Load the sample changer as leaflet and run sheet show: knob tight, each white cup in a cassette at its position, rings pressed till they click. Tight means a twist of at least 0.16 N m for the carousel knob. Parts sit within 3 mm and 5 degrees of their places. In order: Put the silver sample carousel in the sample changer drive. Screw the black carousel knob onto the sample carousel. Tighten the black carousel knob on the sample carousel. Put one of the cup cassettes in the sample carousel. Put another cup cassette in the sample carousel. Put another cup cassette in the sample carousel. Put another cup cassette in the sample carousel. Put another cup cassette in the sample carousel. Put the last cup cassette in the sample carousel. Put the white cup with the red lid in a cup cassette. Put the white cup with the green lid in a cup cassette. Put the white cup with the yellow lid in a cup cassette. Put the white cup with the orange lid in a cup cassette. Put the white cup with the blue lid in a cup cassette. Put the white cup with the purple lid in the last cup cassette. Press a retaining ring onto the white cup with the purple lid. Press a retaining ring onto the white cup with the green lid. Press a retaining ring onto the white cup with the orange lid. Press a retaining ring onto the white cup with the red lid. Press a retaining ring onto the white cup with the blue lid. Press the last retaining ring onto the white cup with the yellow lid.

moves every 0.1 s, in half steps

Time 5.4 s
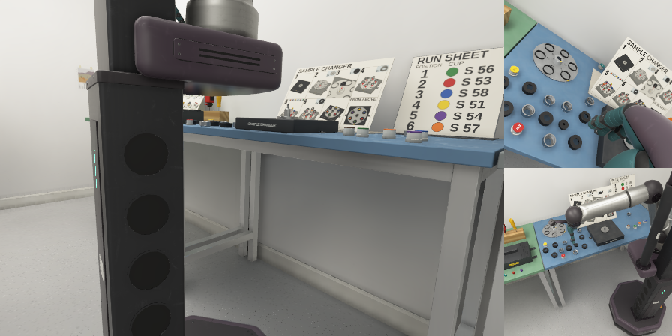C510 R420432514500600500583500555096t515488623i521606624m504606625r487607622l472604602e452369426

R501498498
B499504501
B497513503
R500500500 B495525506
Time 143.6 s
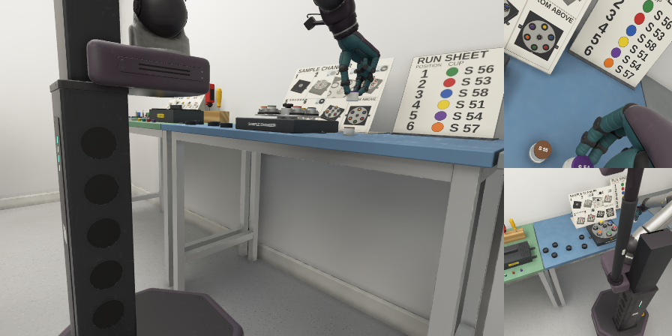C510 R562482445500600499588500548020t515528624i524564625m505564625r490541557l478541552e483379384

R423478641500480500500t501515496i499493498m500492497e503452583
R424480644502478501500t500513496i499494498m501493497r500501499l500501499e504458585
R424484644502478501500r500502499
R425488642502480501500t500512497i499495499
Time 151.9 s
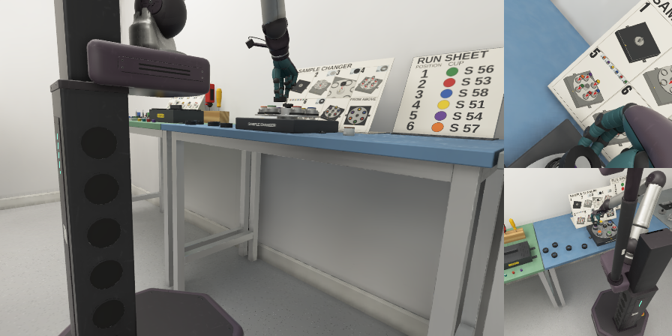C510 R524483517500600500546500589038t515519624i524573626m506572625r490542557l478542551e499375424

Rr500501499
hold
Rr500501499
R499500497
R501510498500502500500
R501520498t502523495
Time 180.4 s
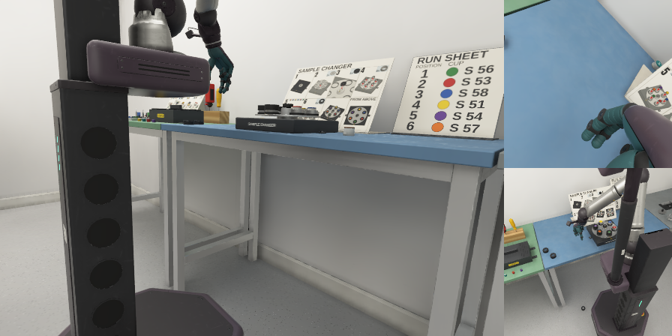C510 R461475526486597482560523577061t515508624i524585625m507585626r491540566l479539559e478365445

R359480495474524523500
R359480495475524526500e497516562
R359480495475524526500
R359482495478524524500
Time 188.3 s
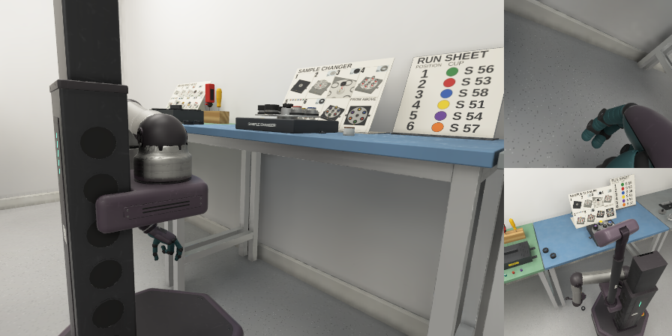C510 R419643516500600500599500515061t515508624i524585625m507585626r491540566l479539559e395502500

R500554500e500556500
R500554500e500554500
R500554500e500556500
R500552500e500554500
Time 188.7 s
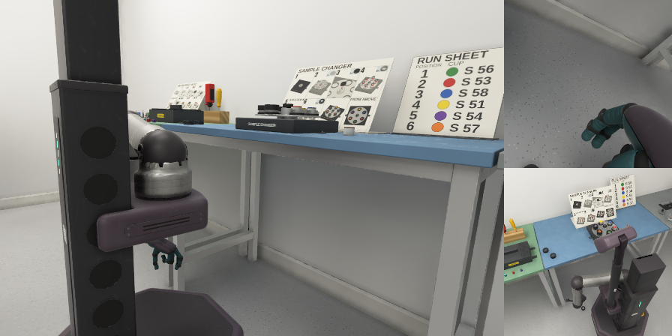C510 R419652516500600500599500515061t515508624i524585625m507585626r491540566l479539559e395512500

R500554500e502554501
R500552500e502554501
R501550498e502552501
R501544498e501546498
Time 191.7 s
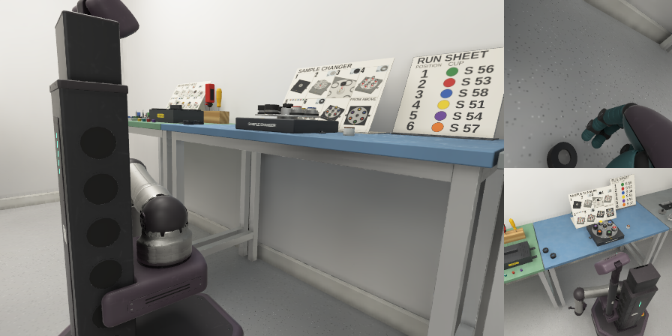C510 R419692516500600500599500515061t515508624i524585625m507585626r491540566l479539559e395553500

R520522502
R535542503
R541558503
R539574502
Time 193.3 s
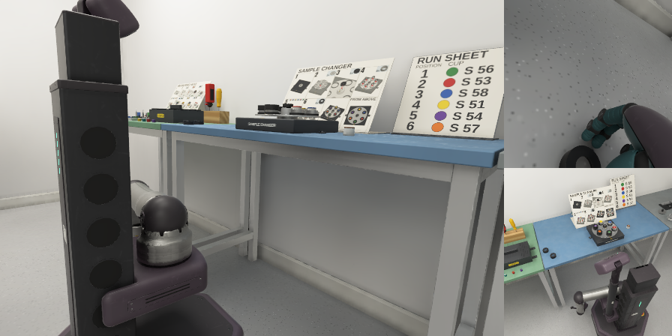C510 R428712517500600500599500515061t515508624i524585625m507585626r491540566l479539559e396573502

hold
hold
R498502499t500507500i500493500m500494500
R499504497t500513500i500487500m500488500
R499504497t500513500i500488500m500488500
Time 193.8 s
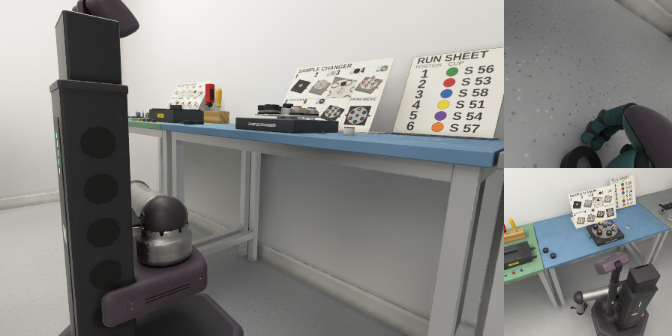C510 R428713517500600500599500515050t515514624i524579625m507580626r491540566l479539559e397574502

Rt500511500i500490500m500489500
Rt500505499i500498500m500497499
R500498500t501517496i499493498m499493497r500500498l500500498
R500488500t502528492i498488497m499488495r500500497l501500497
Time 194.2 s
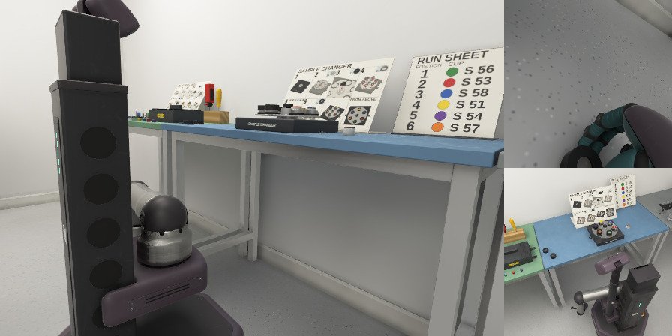C510 R428713517500600500599500515039t515519624i524573625m506574625r491540566l478539559e396574502

R500470500500498500500t502528492
R498440499502492501500t502529491i498484496m500484495r500500497l501501497
R496414499500484500500i499484497r500500497
R490386499500472500500t502528492l500500498e463392465
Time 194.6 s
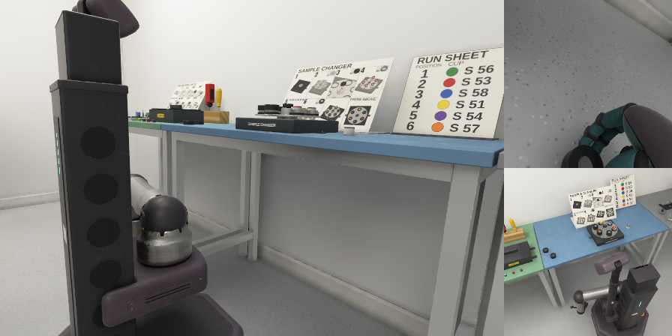C510 R428704517500600500598500519037t515521624i524573625m506574625r491540562l479540555e395565501

R484368497500460500500r500500497l500500498e449376442
R478354495500452500500e449366425
R475350492500450500500t503526493i498487497m500486496r499501497l500501498e465362419
R473350491500448500500t503525493i498488497m500487496l500501498e503356432
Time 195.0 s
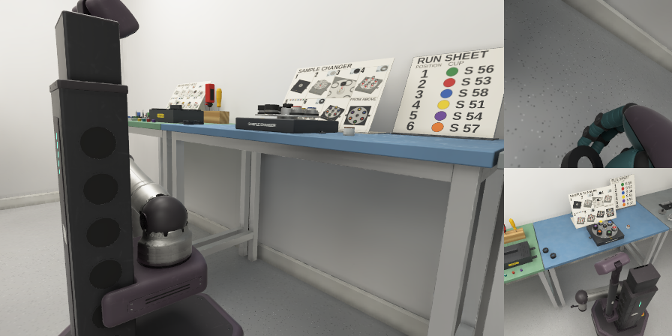C510 R424680517500600500590500544037t515521624i525572625m506574625r491540559l479540553e387542489

R471354491500448500500t502524494e542350446
R469354492500448500500t502523494i498489497m499488496r500501499l500501499e566350445
R466354493500448500500l500501499e588352442
R466354493500448500500m499488497r500502499e595358426
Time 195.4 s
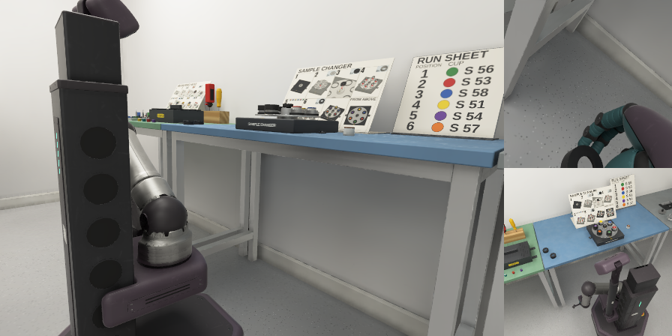C510 R419654515500600500571500570037t515520624i524572625m506574625r490541557l478542551e396515479

R468356494500450500500i498488498e598370412
R468370494500458500500t502525493i498487497m500487496
R472388495500466500500r500501499
R478418495500478500500
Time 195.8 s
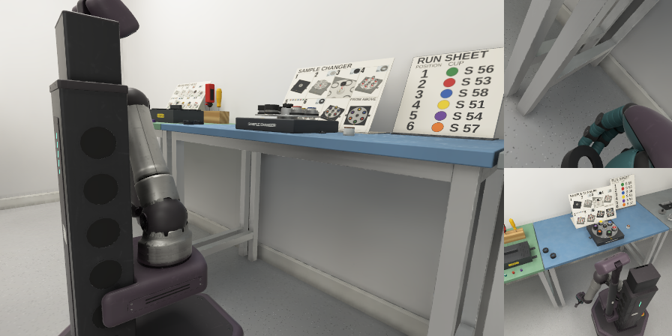C510 R413630514500600500549500587037t515521624i524573625m506574625r490542556l478542551e412495463

R486444498500488500500
R492470498
hold
R500496500
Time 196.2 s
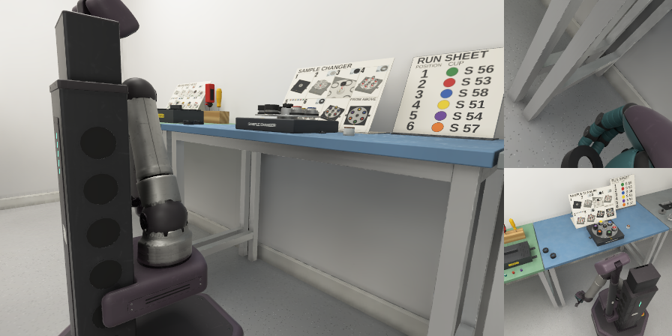C510 R411623513500600500545500589037t515521624i524573625m506574625r490543556l478542551e419490457

hold
hold
R500498500
R500494500
R500486500e496488499
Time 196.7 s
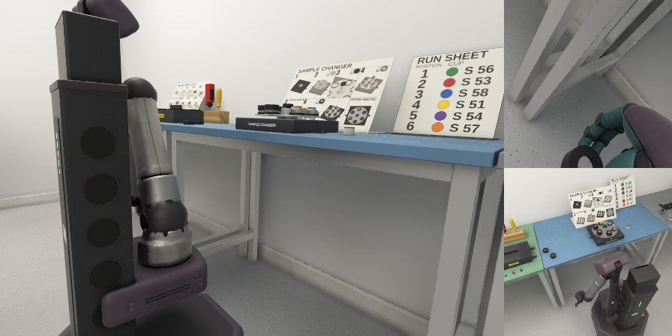C510 R411622513500600500545500589037t515521624i524573625m506574625r490543556l478542551e419490457

R500478500e496478501
R500470500e495468503
R501464498e497464501
R501454498e500456500
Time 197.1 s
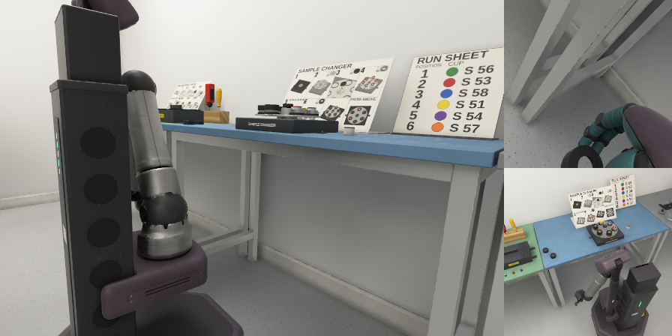C510 R411617513500600500545500589037t515521624i524573625m506574625r490543556l478542551e418485457

R501448498e501450498
R500440500e506446496
R500438500e509444492
R500442500e506446496
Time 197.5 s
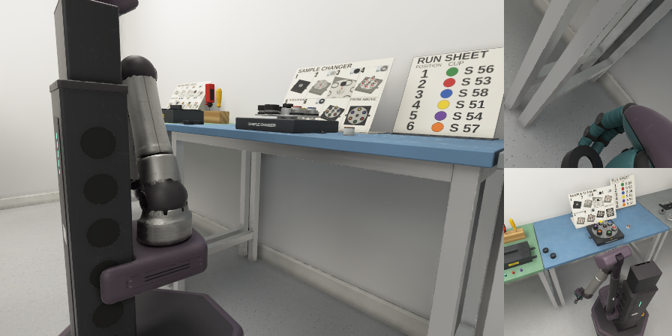C510 R411606513500600500545500589037t515521624i524573625m506574625r490543556l478542551e419476456

R501446498e503448499
R503450499e499450502
R503450499e499450502
R500448500e500450500
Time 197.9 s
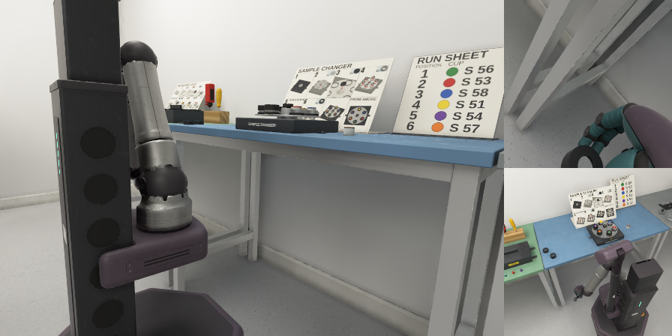C510 R411597513500600500545500589037t515521624i524573625m506574625r490543556l478542551e420466456

R500450500e497452501
R500448500e500450500
R501452498e497452503
R501448498e500450500
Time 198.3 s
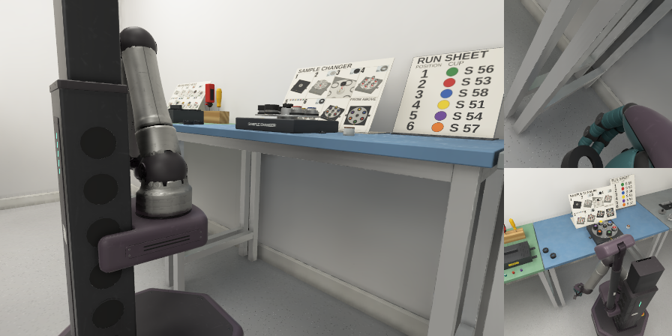C510 R411588513500600500545500589037t515521624i524573625m506574625r490543556l478542551e420458456

R501450498e497450501
R500446500e501448498
R500448500e500450500
R500448500e500450500
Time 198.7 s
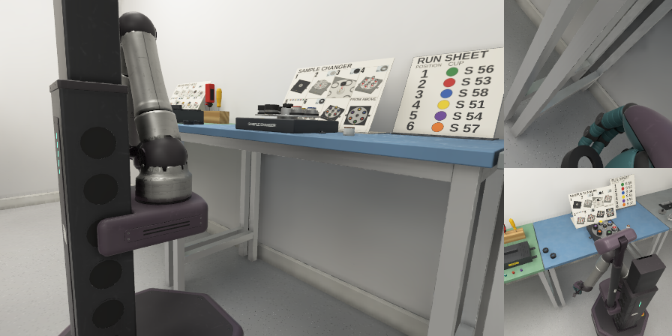C510 R411579513500600500545500589037t515521624i524573625m506574625r490543556l478542551e420449456

R501450498e499450502
R501450498e497450503
R503448499e499448502
R502448501e499448502
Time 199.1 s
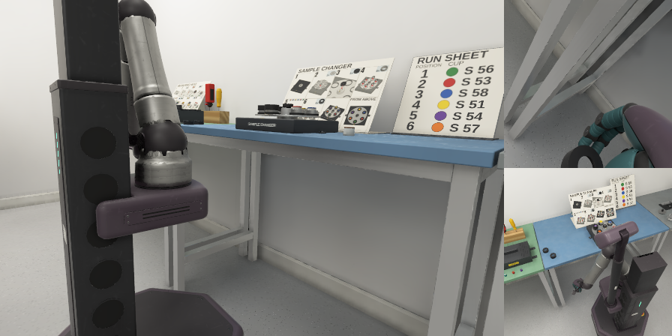C510 R411570513500600500545500589037t515521624i524573625m506574625r490543556l478542551e420440456

R502450501e499450502
R500450500e497452501
R501448498e500450500
R501448498e500450500
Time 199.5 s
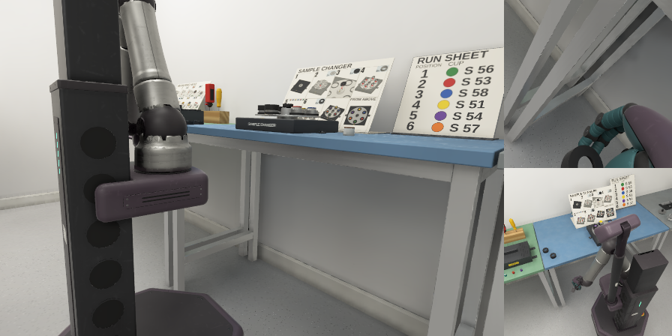C510 R411561513500600500545500589037t515521624i524573625m506574625r490543556l478542551e420431456

R501450498e499450502
R501450498e499450502
R501448498e500450500
R501450498e497450501
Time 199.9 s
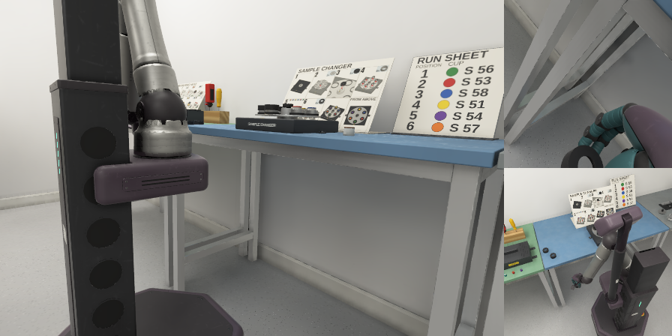C510 R411552513500600500545500589037t515521624i524573625m506574625r490543556l478542551e420422456

R500450500e497450501
R500450500e497450501
R500446500e502450501
R501448498e500450500
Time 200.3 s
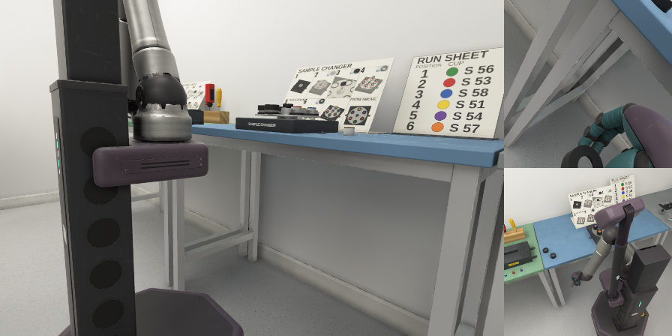C510 R411543513500600500545500589037t515521624i524573625m506574625r490543556l478542551e420413456

R503448499e499450502
R503448499e497450501
R501448498e499448502
R501448498e499450502
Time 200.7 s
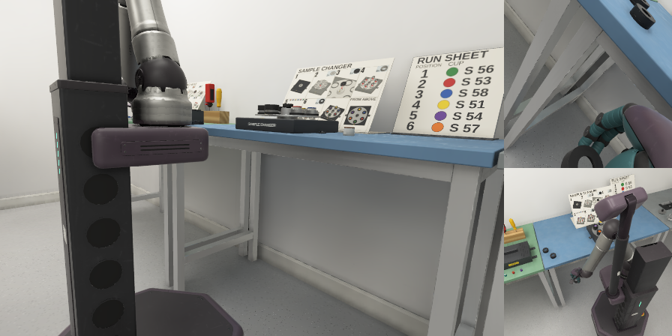C510 R411534513500600500545500589037t515521624i524573625m506574625r490543556l478542551e420404456

R501448498t501525493i498486497e499450502
R503450499e497450503
R500456500e491454508
R500464500e489460509
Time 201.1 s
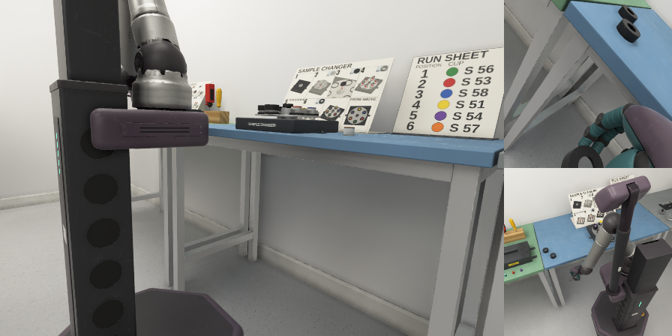C510 R411526513500600500545500589037t514521624i523573625m506574625r490543556l478542551e419395456

R500472500e491470508
R501478498e497478503
hold
hold
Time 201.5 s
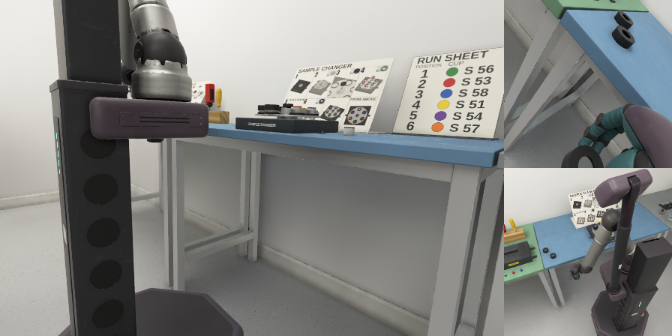C510 R411523513500600500545500589037t514521624i523572625m506574625r490543556l478542551e418390457

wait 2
R503494499
R503484499e500486500
R503472499e497472501
R501456498e497458501
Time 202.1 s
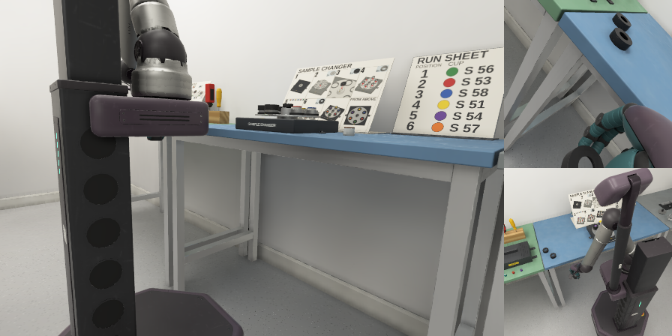C510 R411521513500600500545500589037t514521624i523572625m506574625r490543556l478542551e419388457

R501444498e503448497
R500436500e509442492
R500436500e509444492
R500444500e503448499
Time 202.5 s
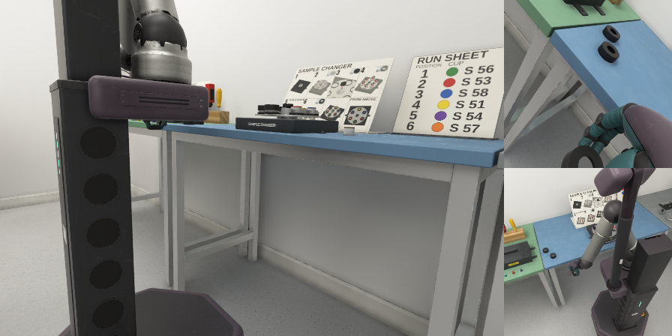C510 R411510513500600500545500589037t514521624i523572625m506574625r490543556l478542551e420378456

R501446498e502448501
R501448498e499448502
R501446498e500448500
R503448499e500450500
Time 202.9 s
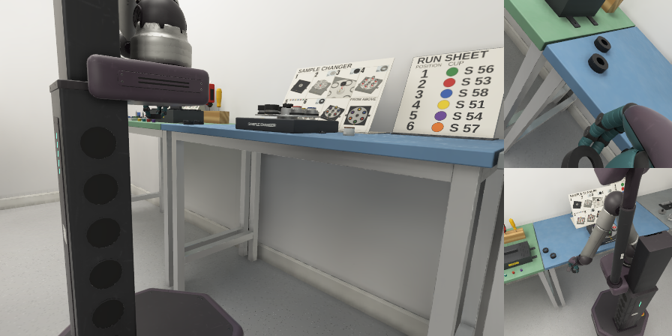C510 R411501513500600500545500589037t514521624i523572625m506574625r490543556l478542551e420369456

R503452499e497452503
R503452499e497452503
R501450498e497450501
R501448498e500450500
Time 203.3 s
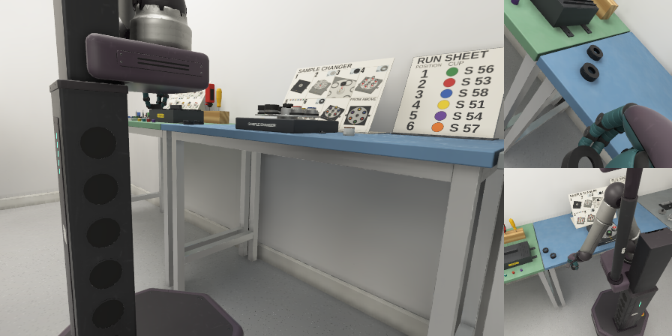C510 R411492513500600500545500589037t514521624i523572625m506574625r490543556l478542551e420360456

R501448498e500450500
R501454498e496452505
R501462498e488458511
R501476498e488472511
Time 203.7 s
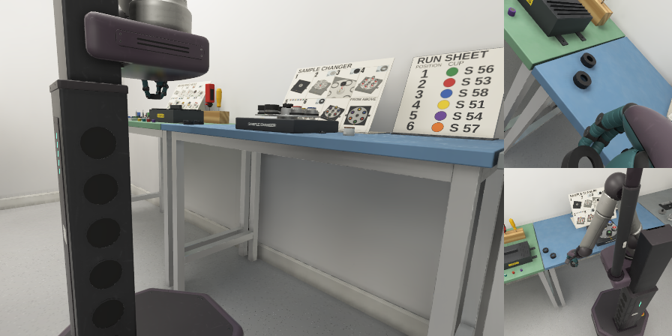C510 R411484513500600500545500589037t514521624i523572625m506574625r490543556l478542551e419352456

hold
hold
hold
R515498507
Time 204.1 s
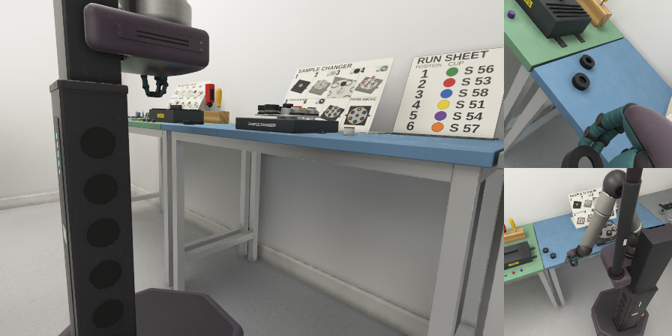C510 R411483513500600500545500589037t514521624i523572625m506574625r490543556l478542551e418350457

R529496514
R557496527
R579494536500502500500
R607494545502506501500
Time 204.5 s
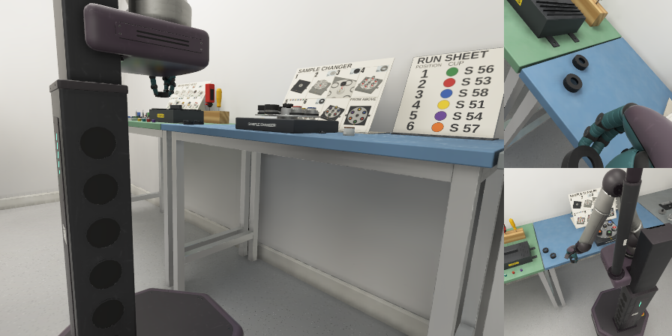C510 R419483518500600500545500589037t514521624i523572625m506574625r490543556l478542551e421350459

R628492547502508501500t503525494m500487497
R642492541502508501500
R650492531500508500500
R653492520500510500500
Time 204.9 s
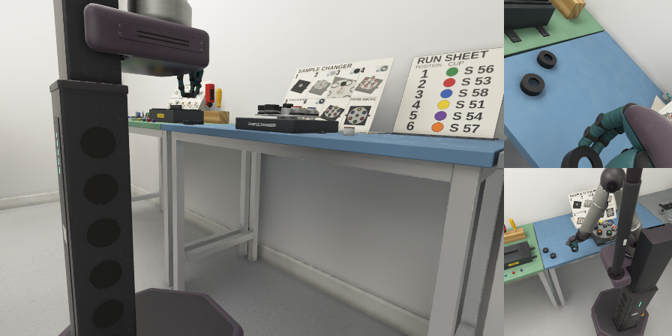C510 R442482526500600500549500587038t515520624i523572625m506573626r490543556l478542551e429350463

R653492509501510498500
R653494494501510498500t502524494i498488497m501489497
R652494484500508500500t502523494
R651494469500508500500
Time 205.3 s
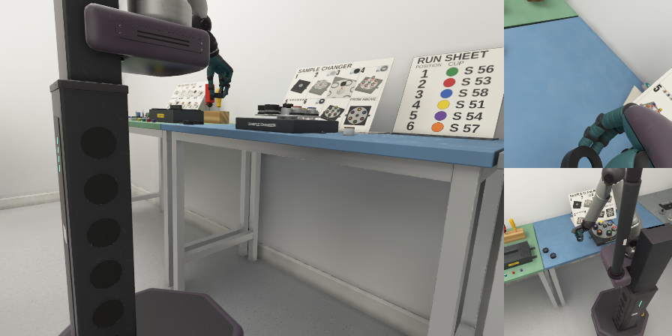C510 R469481527500600499554501584038t515520624i523572625m507573626r490543556l478542551e444349466

R648492457503508499500i499488497
R644494443503510499500
R640494431503510499500
R633496419500510500500
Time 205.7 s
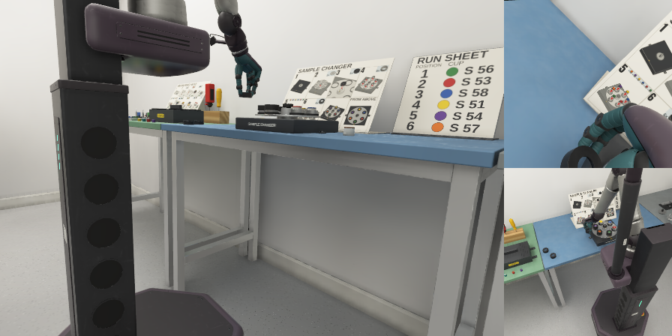C510 R495480519500600500558500581038t515520624i524572625m507573626r490543556l478542551e463349460

R625496410500510500500
R616498401500510500500
R608498394500508500500
R599500387500508500500
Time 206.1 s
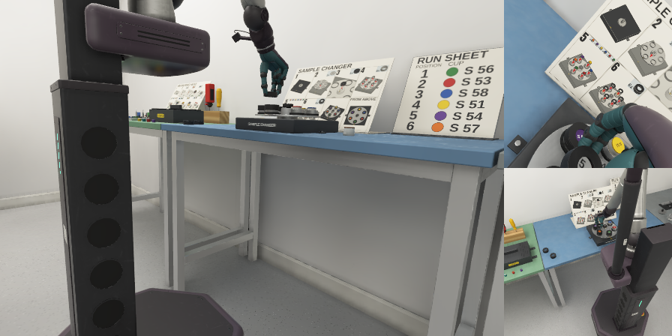C510 R517480503500600500563500578038t515520624i524572625m507573626r490543556l478542551e479350445

R592502383500508500500
R576506388500508500500
R561508402
R540514429
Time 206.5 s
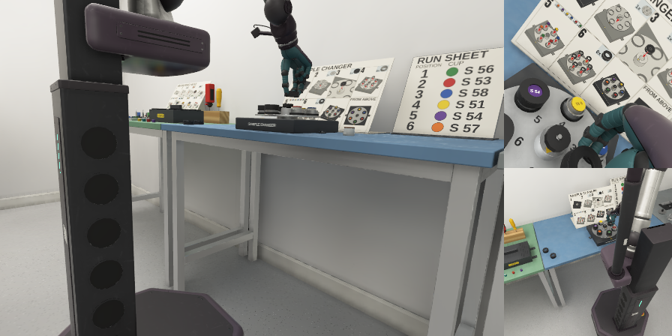C510 R531481484500600500566500575038t515520624i524572625m507573626r490543556l478542551e488353426

R523518455
R509514478
hold
Rt503524494m499489496
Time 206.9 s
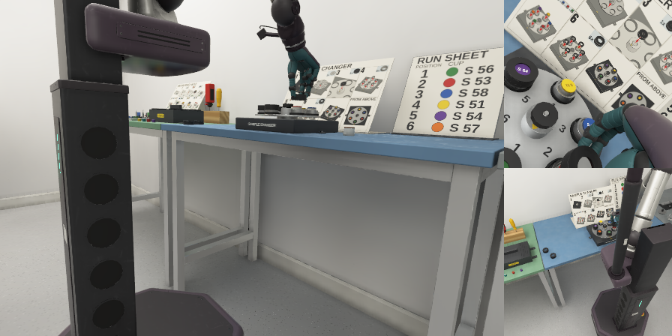C510 R535483478500600500566500575038t515520624i524572625m507573626r490543556l478542551e491356420

hold
hold
hold
R494508498
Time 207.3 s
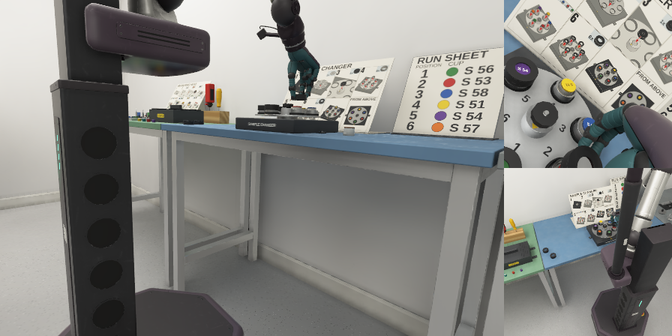C510 R534483478500600500566500575038t516520624i524572625m506573625r490543556l478542551e491356420

R494520498t502525493i498487497
R494526498
R496526499501502498500
R498522499
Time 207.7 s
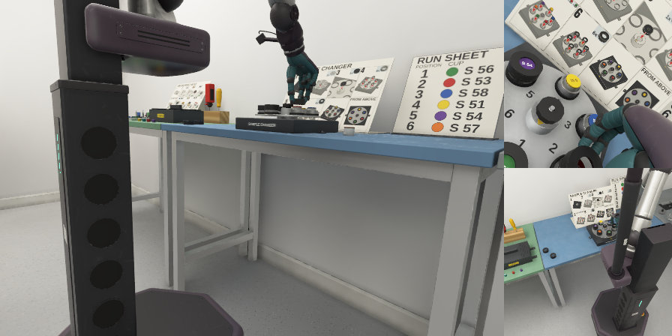C510 R534487478500600500566500575038t516520624i523572625m506573625r490543556l478542551e494357423

R498520499
R499516497500500500500t502526493m500488496
R499514497
R498512499
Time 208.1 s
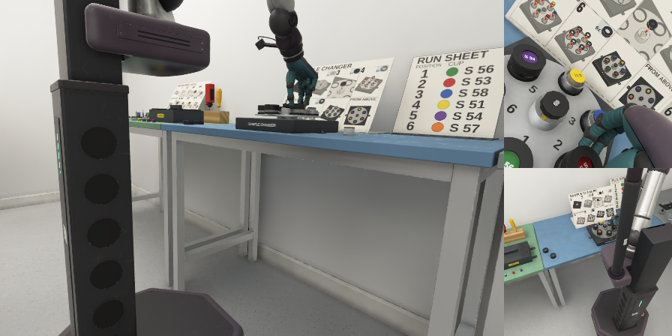C510 R534491478500600500567500575037t516520624i523572625m506573625r490543556l478542551e497359425

R498510499
R498506499
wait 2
R498502499t501520496i499490498m500491498
R498496499t500507499i500497499m500497499
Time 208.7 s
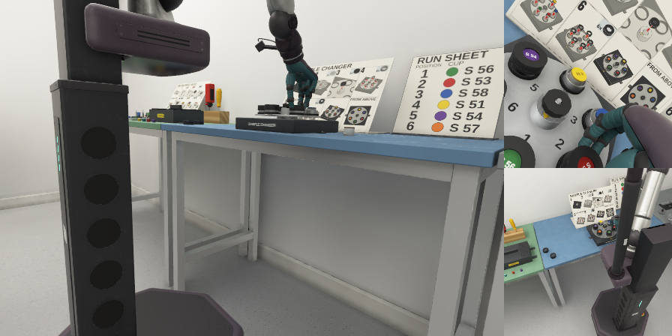C510 R534492478500600500567500575037t516520624i523572625m506573625r490543556l478542551e498360426

R498484499t500499500i500501500m500501500
R496468501t500497500i500503500m500503500
R487452508500498500500t500495500i499505500m500505500
R470444522500496500500t500488500i500513500m500513500r500498504l500498504
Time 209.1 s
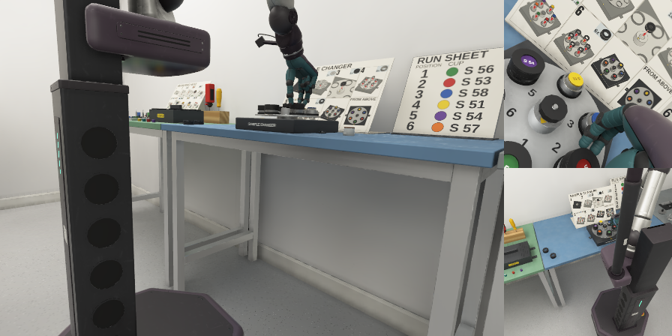C510 R533487479500600500566500575044t515516624i523575625m506576625r490543556l478542551e494357424

R444448549500492500500t500490500i500511500m500510500r500499503l500499503
R418460572500486500500t500494500i500507500m500506500r500498507l501498506
R397476591500480500500t500499500i500501500r500499504l500499503
R386488600500478500500t500501500l500500503
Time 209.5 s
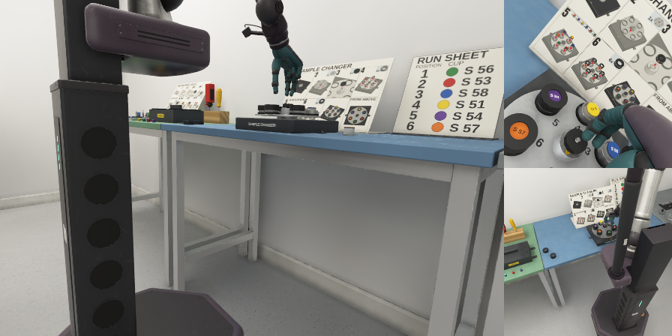C510 R521480490500600500561500579063t515507625i523586625m506586625r490540562l479540556e483351431

R383498603500476500500r500500502l500500502
R382504605500476500500r500500502
R383512603500476500500r500500502
R383514603502476501500r500500502l500500501
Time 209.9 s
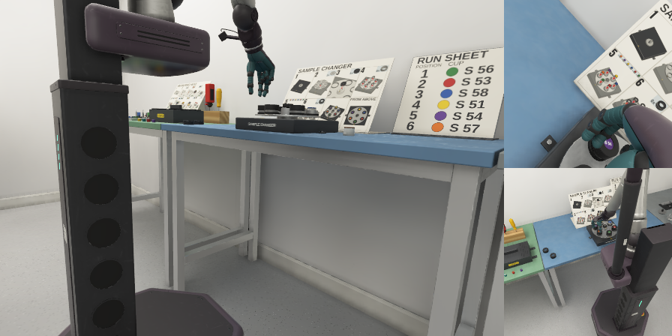C510 R500480508500600500549500587062t515508625i523585625m506586625r490540564l478540558e475349448

R383518603502476501500
R383520603500476500500
R383522603500476500500
R383524603500474500500l501499501
